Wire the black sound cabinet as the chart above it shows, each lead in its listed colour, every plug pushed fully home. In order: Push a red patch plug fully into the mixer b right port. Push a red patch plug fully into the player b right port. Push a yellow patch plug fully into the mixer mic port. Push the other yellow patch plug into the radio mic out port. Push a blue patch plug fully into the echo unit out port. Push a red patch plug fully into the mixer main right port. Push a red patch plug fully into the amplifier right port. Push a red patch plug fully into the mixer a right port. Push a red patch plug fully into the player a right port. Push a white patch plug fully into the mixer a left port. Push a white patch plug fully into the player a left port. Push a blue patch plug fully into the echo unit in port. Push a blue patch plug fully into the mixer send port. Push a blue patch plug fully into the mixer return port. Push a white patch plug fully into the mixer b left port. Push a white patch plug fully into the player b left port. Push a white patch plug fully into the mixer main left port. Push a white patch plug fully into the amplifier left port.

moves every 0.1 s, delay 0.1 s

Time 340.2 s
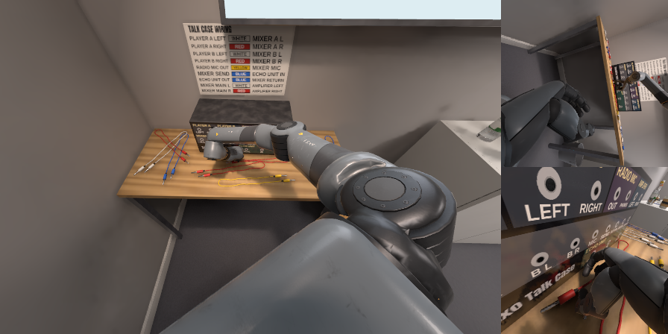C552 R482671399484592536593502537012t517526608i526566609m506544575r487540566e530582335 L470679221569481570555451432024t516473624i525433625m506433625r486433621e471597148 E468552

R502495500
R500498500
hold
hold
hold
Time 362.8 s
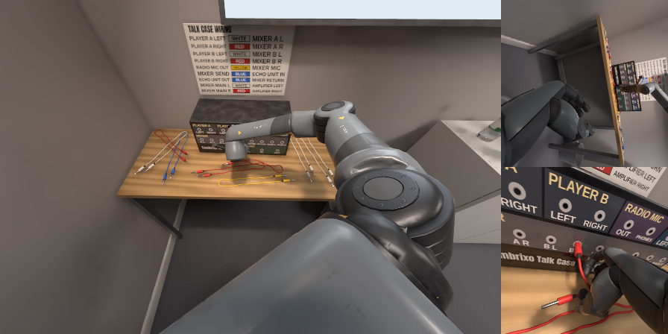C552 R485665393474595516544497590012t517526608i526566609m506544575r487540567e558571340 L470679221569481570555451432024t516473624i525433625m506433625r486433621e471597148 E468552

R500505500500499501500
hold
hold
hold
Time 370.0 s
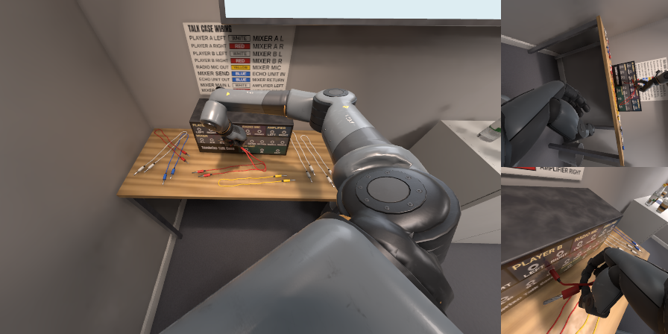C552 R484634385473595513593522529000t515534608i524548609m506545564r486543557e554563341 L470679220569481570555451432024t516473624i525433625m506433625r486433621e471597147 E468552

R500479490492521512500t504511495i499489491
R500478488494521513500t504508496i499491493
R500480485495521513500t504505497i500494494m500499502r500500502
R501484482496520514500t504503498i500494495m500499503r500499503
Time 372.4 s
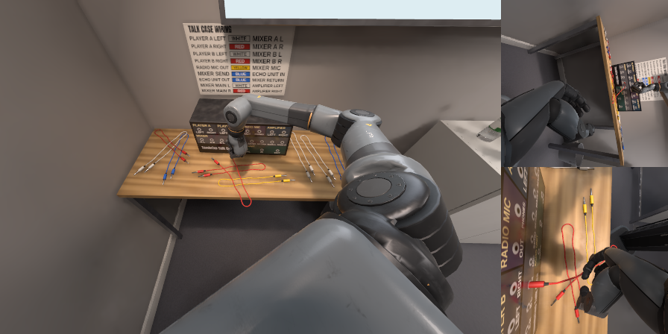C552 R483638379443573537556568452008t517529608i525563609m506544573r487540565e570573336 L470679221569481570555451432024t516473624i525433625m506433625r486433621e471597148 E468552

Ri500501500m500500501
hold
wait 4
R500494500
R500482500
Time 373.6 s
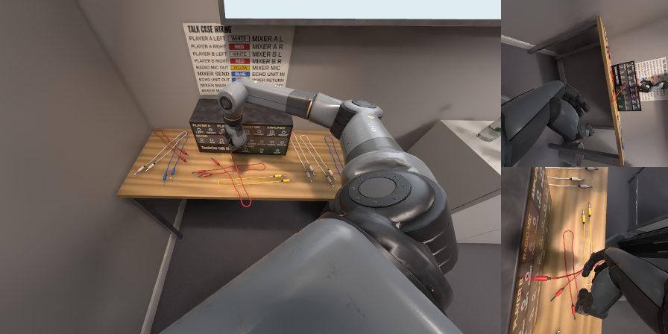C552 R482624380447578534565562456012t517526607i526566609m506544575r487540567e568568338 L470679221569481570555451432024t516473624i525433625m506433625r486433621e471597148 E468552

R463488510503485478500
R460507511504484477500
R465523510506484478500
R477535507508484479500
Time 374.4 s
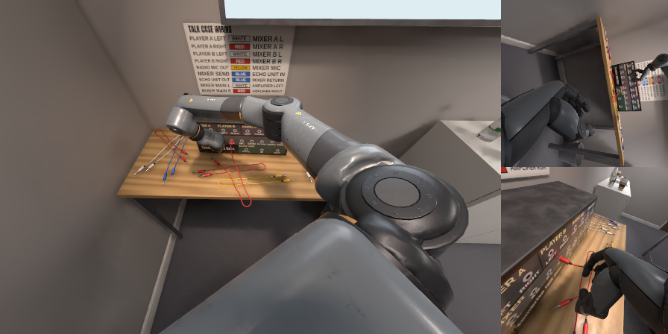C552 R464644386488593535599510507012t517526607i526566609m506544575r487540567e521568337 L470679221569481570555451432024t516473624i525433625m506433625r486433621e471597148 E468552

R501552501502482497500
R502546501501484500500
R501539500501488501500
R500530500501493501500
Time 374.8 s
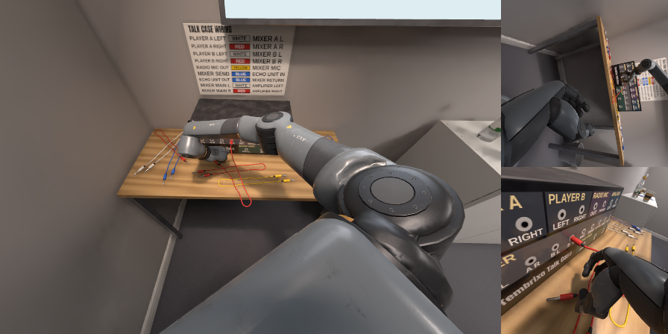C552 R465662386483593534596507528012t517526607i526566609m506544575r487540567e520575335 L470679220569481570555451432024t516473624i525433625m506433625r486433621e471597148 E468552

R500520499500497500500
R500509500
hold
hold
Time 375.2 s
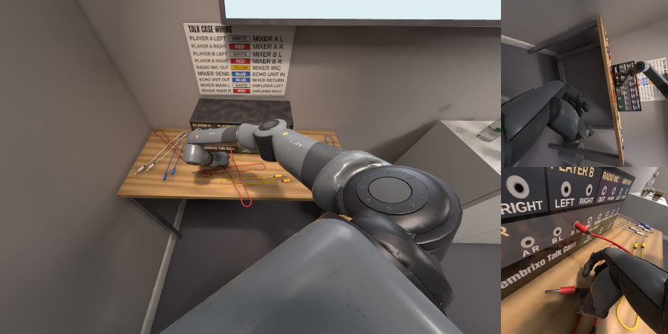C552 R465669386482593533595507532012t517526607i526566609m506544575r487540567e519579333 L470679221569481570555451432024t516473624i525433625m506433625r486433621e471597148 E468552

hold
R500503500
R499505501
R499506501
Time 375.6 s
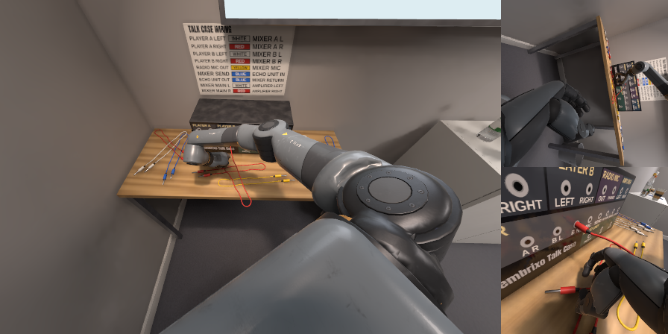C552 R464670386482593533595507532012t517526607i526566609m506544575r487540567e518580332 L470679221569481570555451432024t516473624i525433625m506433625r486433621e471597148 E468552

R499505502
R499505502
R499505501
R500505501500499500500
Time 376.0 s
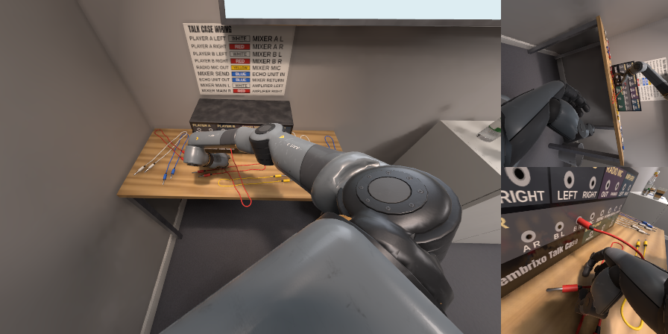C552 R464672387482593533595507532012t517526607i526566609m506544575r487540567e516581331 L470679221569481570555451432024t516473624i525433625m506433625r486433621e471597148 E468552

R499505501
R499506501
R499506501
R500505501
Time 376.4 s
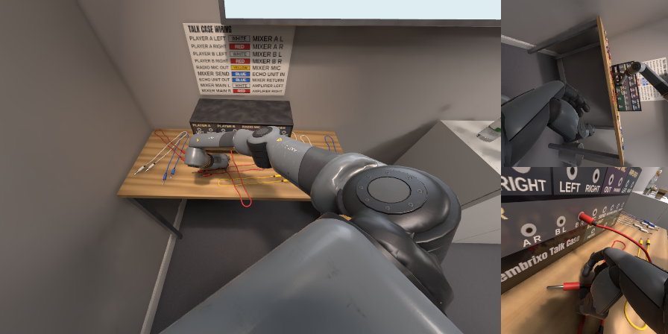C552 R464674387481593533594508532012t517526607i526566609m506544575r487540567e515582329 L470679221569481570555451432024t516473624i525433625m506433625r486433621e471597148 E468552

R500505500500500501500
R500506500
R500506500
R500505500
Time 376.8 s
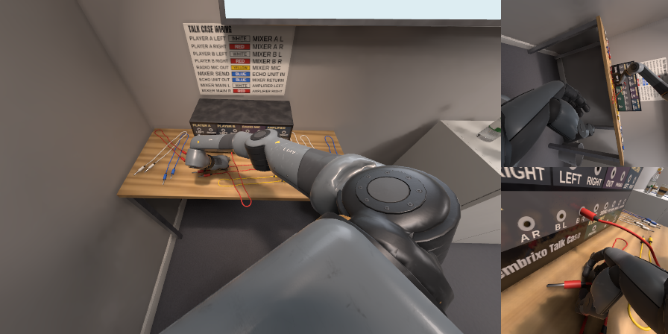C552 R463677387481592533594508532012t517526607i526566609m506544575r487540567e514583328 L470679221569481570555451432024t516473624i525433625m506433625r486433621e471597148 E468552

R500506500
R500500500
hold
hold
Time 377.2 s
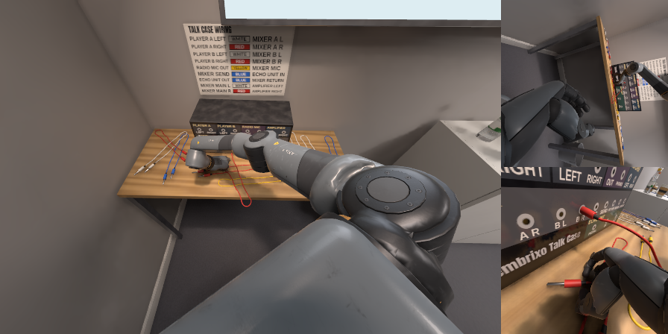C552 R464677387481593533594508532012t517526607i526566609m506544575r487540567e513584328 L470679221569480570555451432024t516473624i525433625m506433625r486433621e471597148 E468552

hold
hold
hold
hold
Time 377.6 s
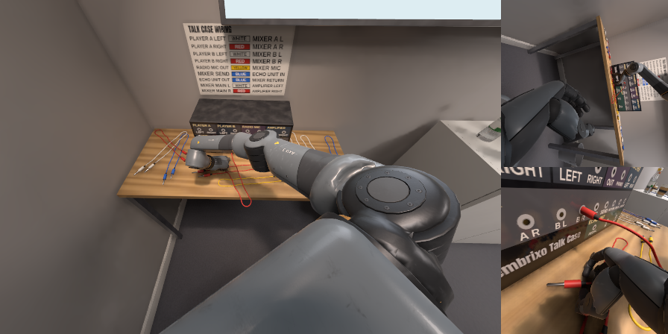C552 R464677387481592533594508532012t517526607i526566609m506544575r487540567e513584328 L470679221569480570555451432024t516473624i525433625m506433625r486433621e471597148 E468552

hold
hold
Rt500505500i499495500
R501500499
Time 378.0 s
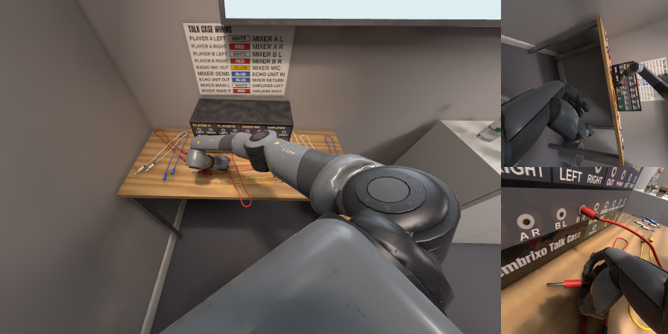C552 R464677387481593533594508532012t517527607i526566609m506544575r487540567e513584328 L470679221569481570555451432024t516473624i525433625m506433625r486433621e471597148 E468552

R502500498i499495500
Ri499495500
Ri499495500
Rt500501500i500495500
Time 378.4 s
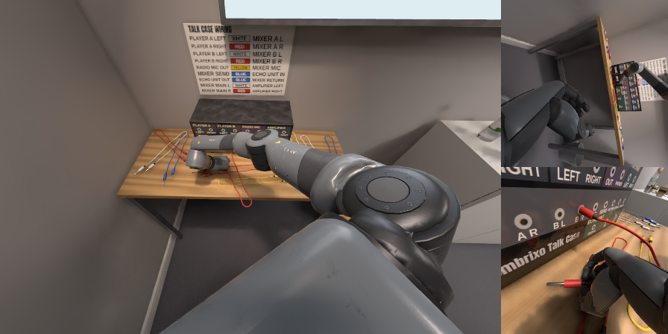C552 R464677387481592533594508532003t517531607i525559609m506544575r487540567e514583328 L470679221569481570555451432024t516473624i525433625m506433625r486433621e471597148 E468552

Rt500503501i500495500
Rt500504501i500495500
Rt500504500i500495499
Rt500504500i500499500
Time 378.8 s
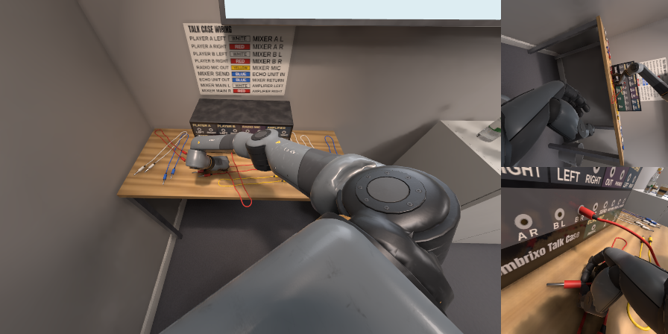C552 R464677387481592533594508532000t517534608i524553610m506544575r487540567e515583328 L470679221569481570555451432024t516473624i525433625m506433625r486433621e471597148 E468552

Rt500504498i499496497m500500499r500500499
Rt501508496i499492495m500500497r500500497
Rt502512494i499488492
R500501500t501508496i499491495m500500497r500500497
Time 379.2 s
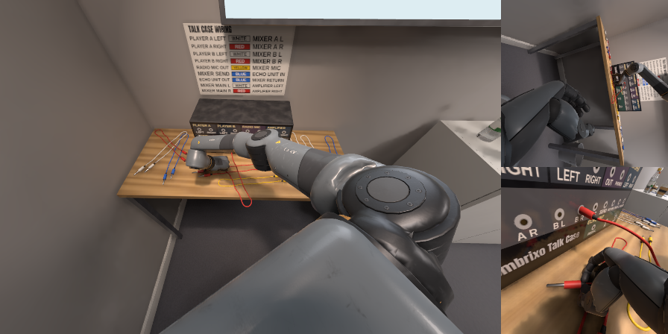C552 R464677387481592533594508532000t517536607i524552609m506544573r487540565e515583328 L470679221569481570555451432024t516473624i525433625m506433625r486433621e471597148 E468552

Rt501504498i500495497m500500497r500500497
Rm500500497r500500497
Rt501505498m500500497r500500497
Rm500500497r500500497
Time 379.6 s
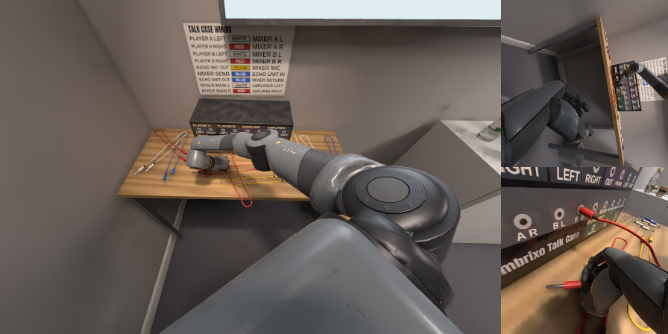C552 R464677387481592533594508532000t517535607i524552609m506544569r487540562e514583328 L470679221569481570555451432024t516473624i525433625m506433625r486433621e471597148 E468552

Ri500494497m500500497
Rt501507497i499493496m500500497r500501497
R500498500t501505498i500495497m500500497
R500487500
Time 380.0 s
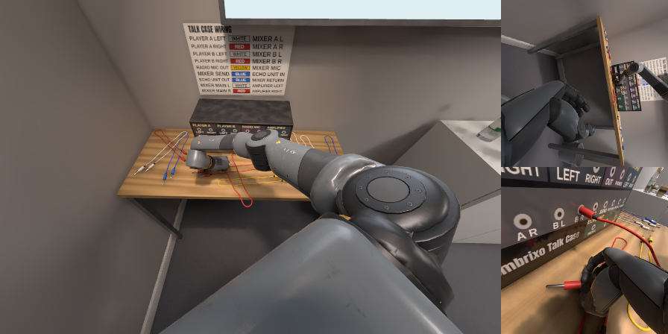C552 R464677387481592533594508532000t517535607i524552609m506544566r487541558e515583328 L470679221569481570555451432024t516473624i525433625m506433625r486433621e471597148 E468552

R500473500m500501498r500501499
R500459501
R500450500t501506497i499493496r500501499
R500444500t501508497
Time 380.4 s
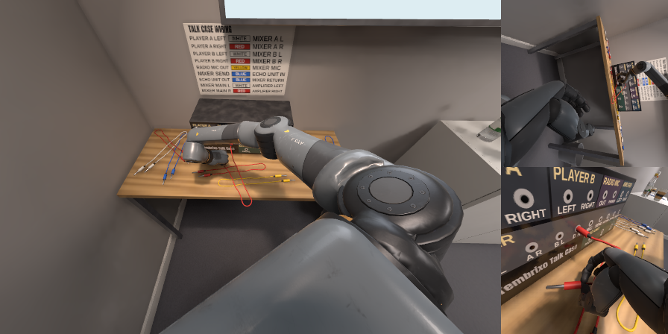C552 R464664387480592533594508533000t517535607i524552609m506545564r487542557e520577334 L470679220569480570555451432024t516473624i525433625m506433625r486433621e471597148 E468552

R500441500499501500500t502509497i500491495
R500440500499507500500t502510496i499491494
R500442499499514500500t502511495i499489493
R502445498497518503500t503512494
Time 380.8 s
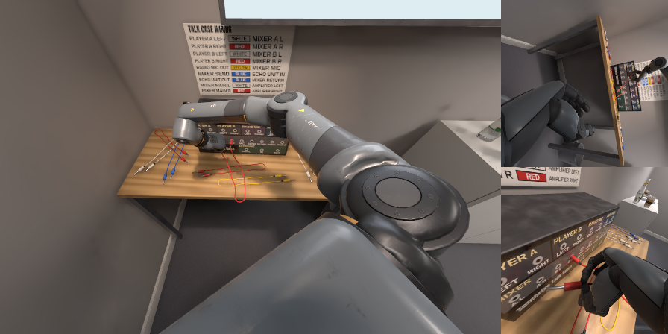C552 R464636386483592534597509523000t516536607i524551609m506545563r486543556e526562340 L470679221569481570555451432024t516473624i525433625m506433625r486433621e471597148 E468552

R507451496494519507500i499489493
R516462493492518512500t503511495
R525472490491517515500t503508496i500492495m500500501r500500501
R530483485491516518500t502505498i499495497m500499502r500500502e553503504
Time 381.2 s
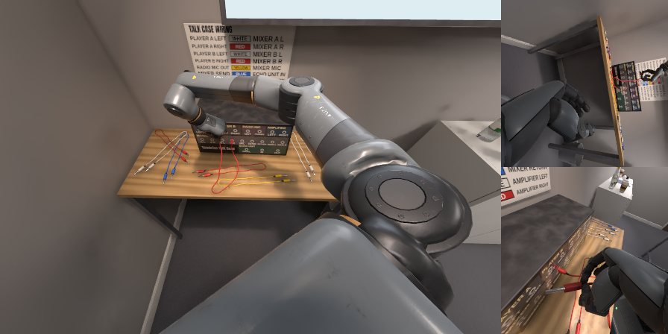C552 R469620384479593531597522498000t516536607i524550609m506545563r486543556e533557342 L470679221569480570555451432024t516473624i525433625m506433625r486433621e472597148 E468552

R531492480492516518500t502504499i499496498m500499504r500499503
R528503479493516518500m500499504r500499504
R523514482494516519500
R513526493496515519500m500500502
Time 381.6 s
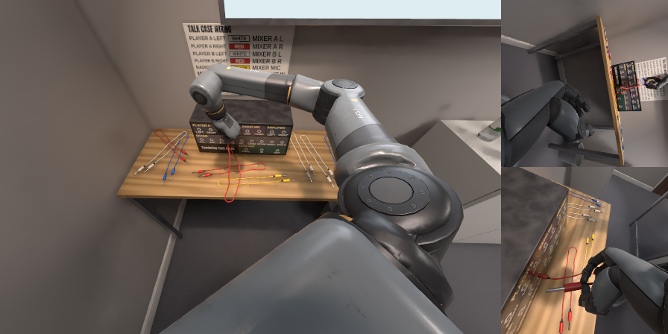C552 R480618376461588528585546473000t515536608i524551610m506544568r487542560e555558343 L470678221569481570555451432024t516473624i525433625m506433625r486433621e471597148 E468552

R505533504497515519500m500500502r500499501
R501533509497514517500r500499501
R500528509498511514500
R500525507500507509500
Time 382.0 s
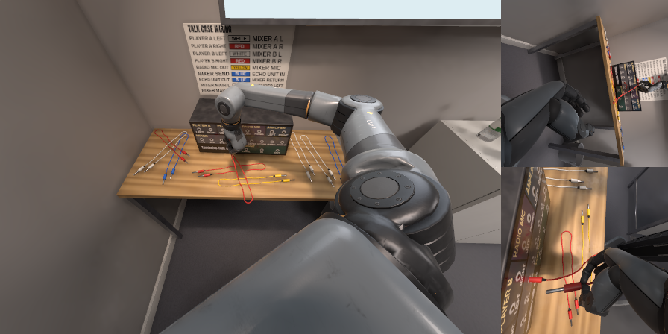C552 R482630377447577534563563455000t515536608i524551610m506544570r487541562e568565338 L470678220569481570555451432024t516473624i525433625m506433625r486433621e471597148 E468552

R500521506500504505500
R500513504
R500505501500500501500
R500501500m500500499r500501499
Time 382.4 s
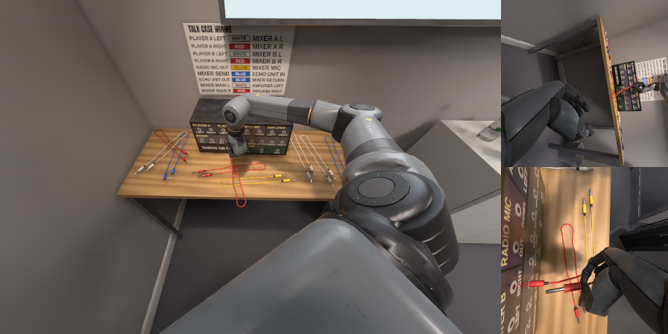C552 R482637379443574537556567452000t515536608i524551610m506544570r487541562e570570337 L470679221569481570555451432024t516473624i525433625m506433625r486433621e471597148 E468552

Rm500500498
Rr500501498
hold
R500499502499501500500
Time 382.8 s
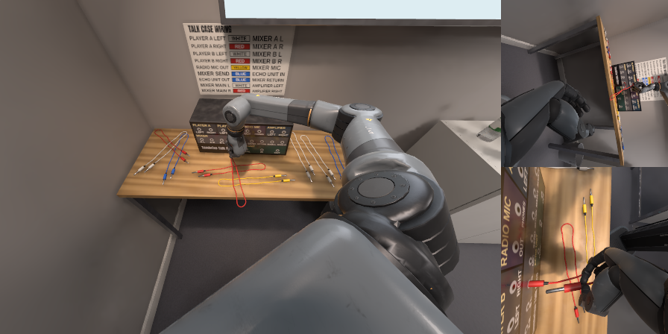C552 R482638379443574537556567452000t515536608i524551610m506544568r487542560e570570337 L470679221569481570555451432024t516473624i525433625m506433625r486433621e471597148 E468552

R501498507498503500500
R502497511497505500500
R502496513496506500500
R502496513497505500500
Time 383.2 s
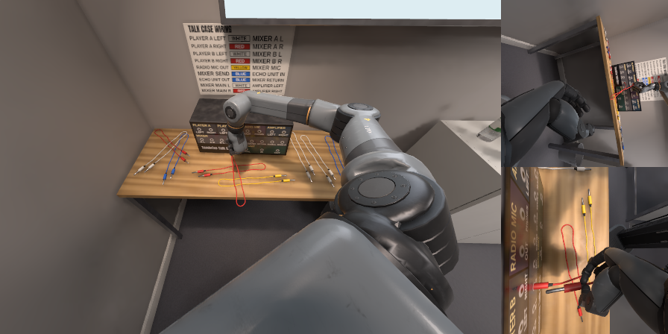C552 R483637383445575537553566447000t515536608i524551610m506544568r487542560e568570337 L470679221569481570555451432024t516473624i525433625m506433625r486433621e471597148 E468552

R502496513498504500500
R502498512
R501499510
R501500508
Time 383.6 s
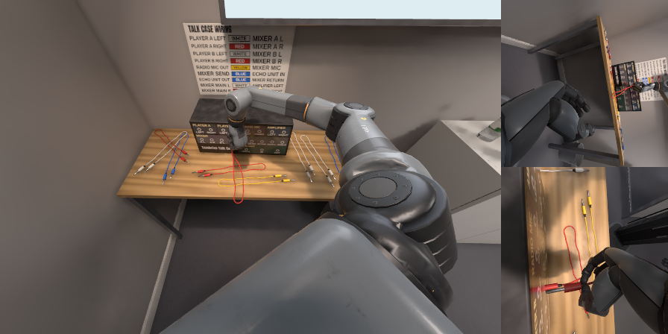C552 R484636388447576538551564442000t515536608i524551610m506544568r487542560e566570338 L470679221569481570555451432024t516473624i525433625m506433625r486433621e471597148 E468552

R500499507
R500499506
R500500505
R500500503
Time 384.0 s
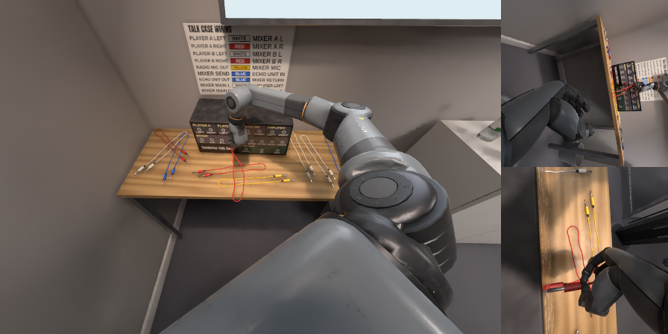C552 R484635391447576538551564442000t516536608i524551610m506544568r487542560e564570339 L470679221569481570555451432024t516473624i525433625m506433625r486433621e471597148 E468552

hold
R500500500
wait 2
R500500502
R500500507
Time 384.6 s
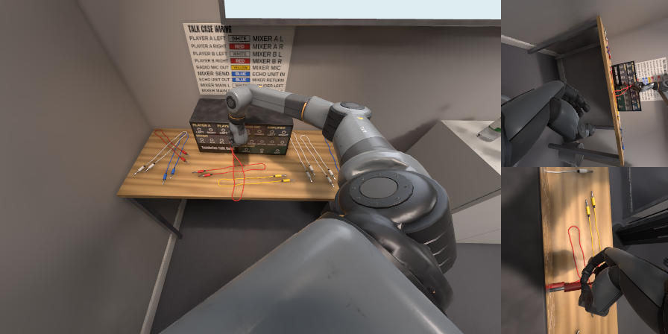C552 R484636392447576538551564442000t516536608i524551610m506544568r487542560e564570339 L470679221569481570555451432024t516473624i525433625m506433625r486433621e471597148 E468552

R500499510
R501499511
R501499511t502505497i499493496m500500499r500500499
R500500510t502506497m500500498
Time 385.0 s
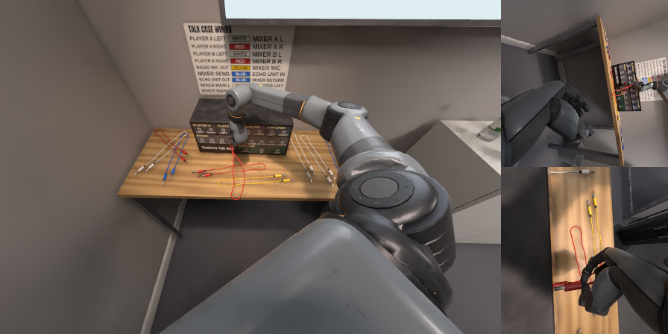C552 R484635395447576538551564442000t516536608i524552610m506544568r487542560e562570340 L470679221569480570555451432024t516473624i525433625m506433625r486433621e471597149 E468552

R500500510
R501499511t503506497i499491494
R501499511t504506497
R501500512t504506497i499489493
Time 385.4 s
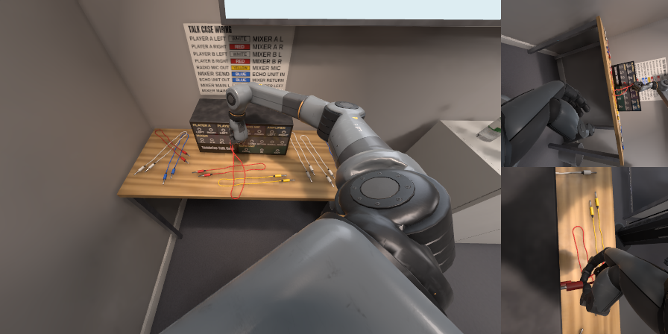C552 R484636397447576537551564442000t514538607i524553611m506544566r487542559e561570340 L470679221569480570555451432024t516473624i525433625m506433625r486433621e471597149 E468552

R501500512t504507497
R501500512t505507497i499488492
R501500510
R501500508t505508497i499487492m500501499r500501499
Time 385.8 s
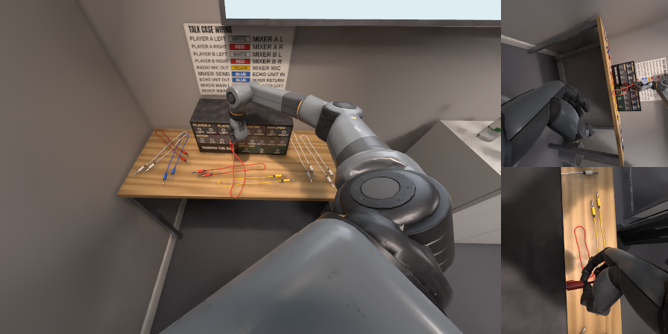C552 R484636399447576538551564442000t514539606i524553610m506544566r487542559e559570340 L470679221569480570555451432024t516473624i525433625m506433625r486433621e471597149 E468552

R501500508
R501500508t505509496i499486491m500501498r500501498
R501500510501501501500
R501500511
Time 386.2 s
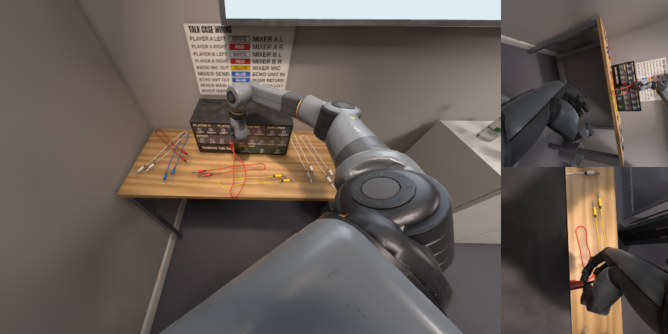C552 R484636400447576537551564442000t514540606i524554611m506545564r486543557e559570341 L470679221569480570555451432024t516473624i525433625m506433625r486433621e471597149 E468552

hold
R501500512
R501500513
hold
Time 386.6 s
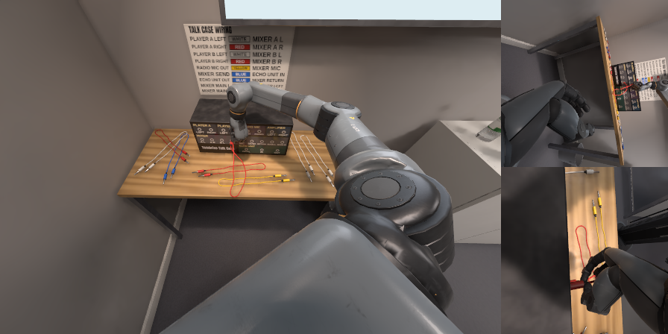C552 R484636400447576538550564442000t514540606i525554611m506545564r486543557e558570341 L470679221569480570555451432024t516473624i525433625m506433625r486433621e471597149 E468552

hold
hold
R501503500t505506497i499487491
R502503498t504498500i500497495m500499504r500498504
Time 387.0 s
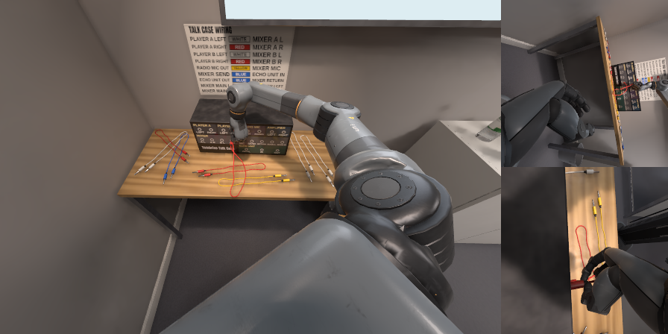C552 R484636401447576538550564442000t514540606i525554611m506545564r486543557e558571341 L470679221569480570555451432024t516473624i525433625m506433625r486433621e471597149 E468552

R502502499t503490501i501509498m500499508r500498507
Rt502488503i501513499m500500508r500499507
Rt502487504i501514501m500500506r500500506
R502499501t503489503i500507501m500500504r500499504
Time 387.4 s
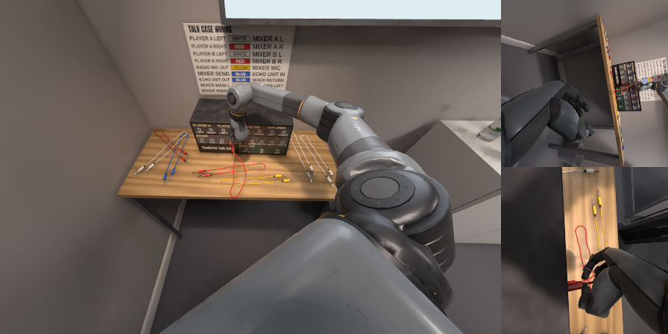C552 R484636399447575539550565442009t516529608i526564609m506544572r487541564e561570340 L470679221569480570555451432024t516473624i525433625m506433625r486433621e471597149 E468552

R507492497t502496499i500502500
R512484491t501500498
R514478479t500502499
R513476467
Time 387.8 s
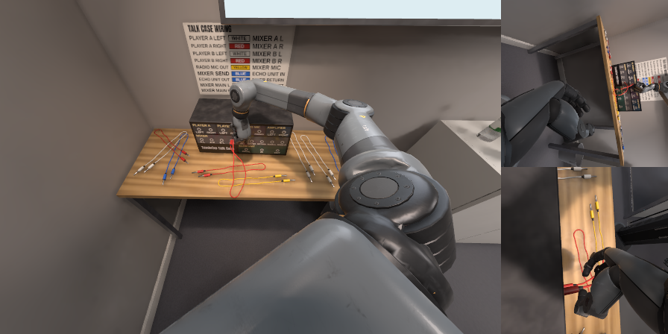C552 R488630394447575539550565442013t518525608i526566609m506544574r487540567e568567338 L470678220569481570555451432024t516473624i525433625m506433625r486433621e471597148 E468552

R511477460t500501500
R508476464501501500500
R497468494508505502500
R485457525515509504500
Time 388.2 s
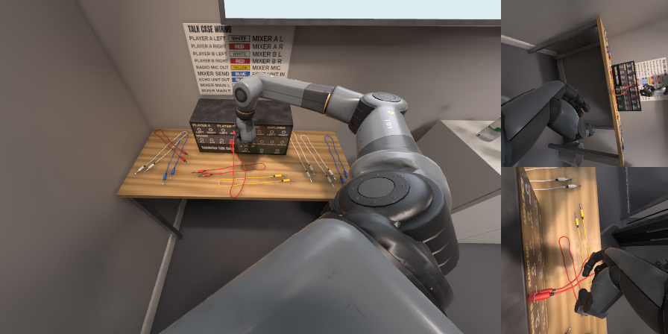C552 R492621382447574542549567444012t518526608i526566609m506544575r487540567e577562336 L470679221569481570555451432024t516473624i525433625m506433625r486433621e471597148 E468552

R477449540519512506500
R475446539519514509500
R472443533518514512500
R468441527516515515500
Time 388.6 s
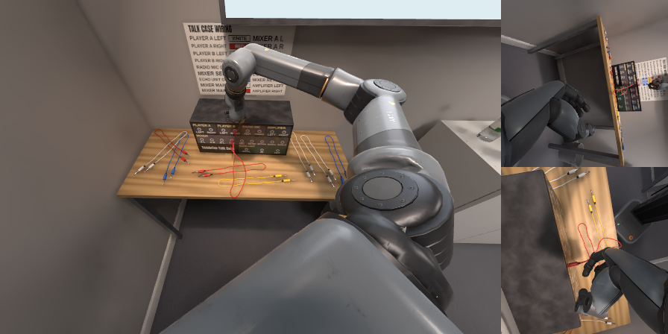C552 R481595400451550571528587459012t518526608i526566609m506544575r487540567e571555339 L470679220569481570555451432024t516473624i525433625m506433625r486433621e471597148 E468552

R459446517512516520500
R451457506506517524500
R446479491497515525500
R445502477488513524500
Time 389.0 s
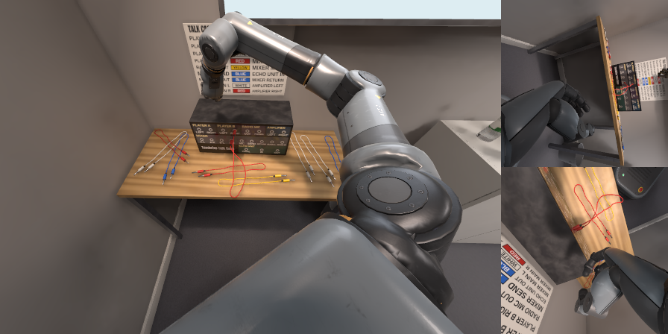C552 R461577404458529586489592463012t518526608i526566609m506544575r487540567e559555342 L470679221569481570555451432024t516473624i525433625m506433625r486433621e471597148 E468552

R450524465480511521500
R457538459476508518500
R466547455474507514500
R473549453472506511500
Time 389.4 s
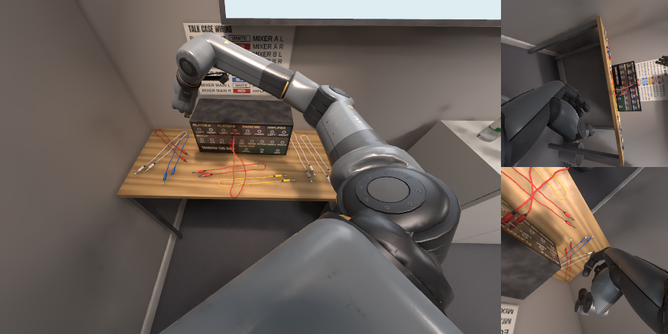C552 R444589389460543581462573443012t518526608i526566609m506544575r487540567e551562343 L470679221569481570555451432024t516473624i525433625m506433625r486433621e471597148 E468552

R478550450471506508500
R482549449470506506500
R487547448469506504500
R490545447469507503500
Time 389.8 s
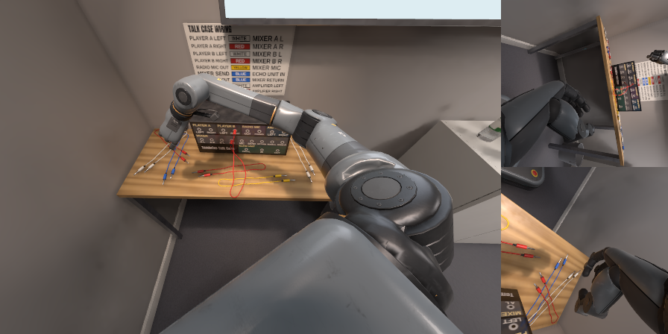C552 R435611367462571560449538423012t518526608i526566609m506544575r487540567e546576339 L470679221569481570555451432024t516473624i525433625m506433625r486433621e471597148 E468552

R494542447469507502500
R497538447469507501500
R499534449468508500500
R500531450469508499500
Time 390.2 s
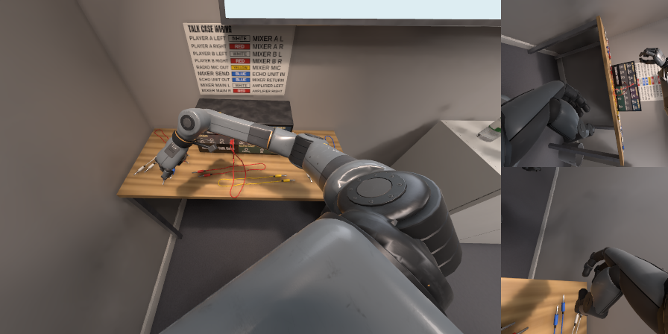C552 R433629342465590526439499420012t518526608i526566609m506544575r487540567e545590333 L470679221569481570555451432024t516473624i525433625m506433625r486433621e471597148 E468552

R503527452469507499500
R505524453469507498500
R506521456469508498500
R507518458469508497500
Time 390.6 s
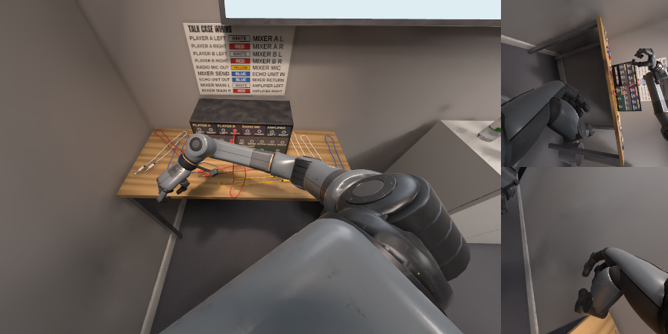C552 R435641318469593481429464440012t518526608i526566609m506544575r487540567e547605321 L470679221569481570555451432024t516473624i525433625m506433625r486433621e471597148 E468552

R509516461469508497500
R510514464469509496500
R512513468469509496500e512523465
R513512470469509496500
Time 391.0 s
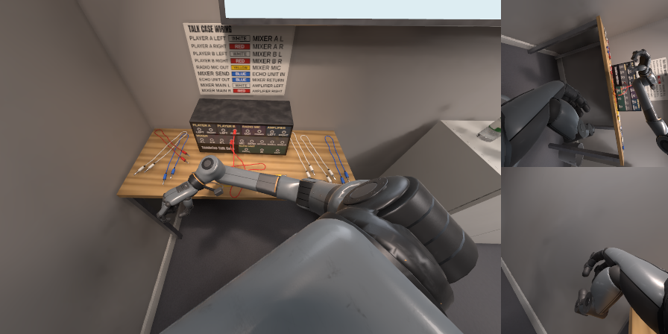C552 R439646302469580448421448467012t518526608i526566609m506544575r487540567e551613311 L470679221569481570555451432024t516473624i525433625m506433625r486433621e471597148 E468552

R514511474470509496500
R515511477470509496500
R518511480470510496500
R520512482470511496500
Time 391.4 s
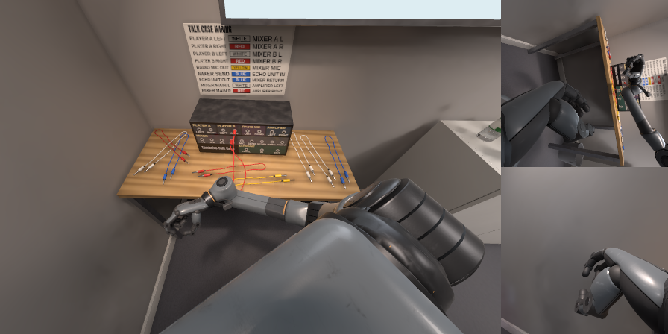C552 R446650290463548420415448508012t518526608i526566609m506544575r487540567e559622292 L470679221569481570555451432024t516473624i525433625m506433625r486433621e471597148 E468552

R523514484470511496500
R526516487471511496500
R530518489471512495500
R534520489471513495500e520499454
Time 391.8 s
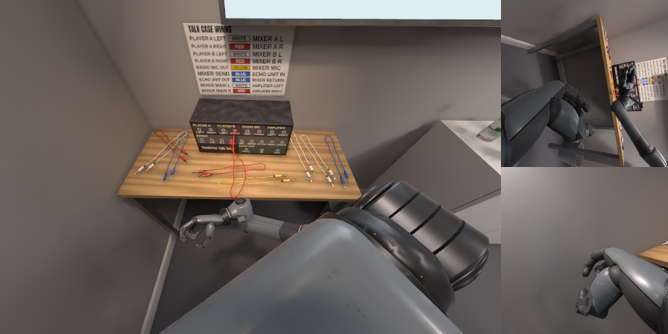C552 R457655284450513414417465543012t518526608i526566609m506544575r487540567e567624275 L470679221569481570555451432024t516473624i525433625m506433625r486433621e471597148 E468552

R541524488471514495500
R547526487472515494500
R554528485473515493500
R560529482474516493500
